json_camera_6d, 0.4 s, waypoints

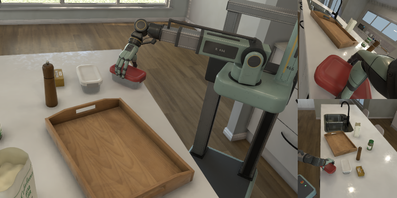R -105 -127 1390, -15 88 44, -47 33 -82, 96, tips 18 -24 117, 22 93 127, 3 90 125, -14 89 122. Camera 722, 10 -83 -54
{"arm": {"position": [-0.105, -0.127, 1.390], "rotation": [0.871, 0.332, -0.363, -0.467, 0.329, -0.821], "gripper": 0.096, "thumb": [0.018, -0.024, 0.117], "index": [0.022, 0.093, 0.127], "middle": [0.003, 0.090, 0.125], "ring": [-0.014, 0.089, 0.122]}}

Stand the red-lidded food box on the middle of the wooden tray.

{"arm": {"position": [-0.102, -0.171, 1.346], "rotation": [0.849, 0.349, -0.395, -0.504, 0.314, -0.805], "gripper": 0.084, "thumb": [0.015, -0.021, 0.118], "index": [0.022, 0.091, 0.128], "middle": [0.004, 0.084, 0.125], "ring": [-0.013, 0.082, 0.122]}}
